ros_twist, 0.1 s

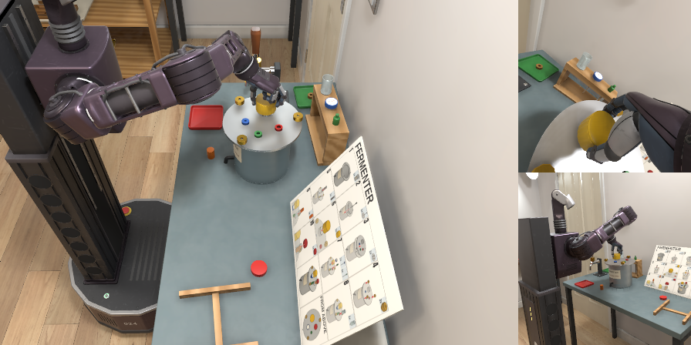R 495 42 960, -1 0 -100, 100 -2 -1, 49, tips 12 7 105, 20 69 105, 5 68 105, -8 33 51, -18 33 47. Base. Camera 453 -858 1722, 2 65 -76, 100 -2 1

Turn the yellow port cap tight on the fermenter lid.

twist: {linear: {x: 0.000, y: 0.000, z: 0.000}, angular: {x: 0.03, y: 0.02, z: -1.96}}
gripper: {position: 0.034}
thumb: {thumb_x: 0.000, thumb_y: 0.000, thumb_z: 0.000}
index: {index_x: 0.000, index_y: 0.000, index_z: 0.000}
middle: {middle_x: 0.000, middle_y: 0.000, middle_z: 0.000}
ring: {ring_x: 0.003, ring_y: -0.001, ring_z: -0.014}
little: {little_x: 0.000, little_y: 0.000, little_z: 0.000}
cmd_vel: {linear: {x: 0.000, y: 0.000}, angular: {z: 0.00}}
